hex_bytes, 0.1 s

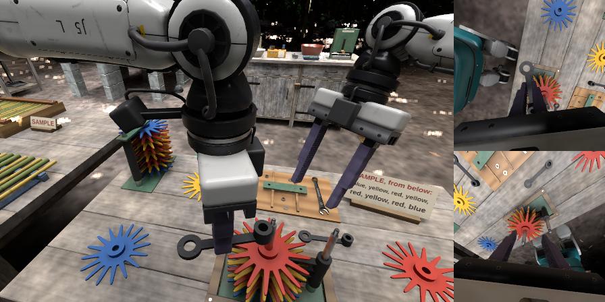R 161 268 283, -28 94 -19, 55 0 -84, 66. L -7 274 184, 0 100 0, -16 0 99, 13. Base. Camera 530, 0 55 83, 100 0 0

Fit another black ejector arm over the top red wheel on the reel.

8008008008008008007C880080080080180080EF2283F7FE74B
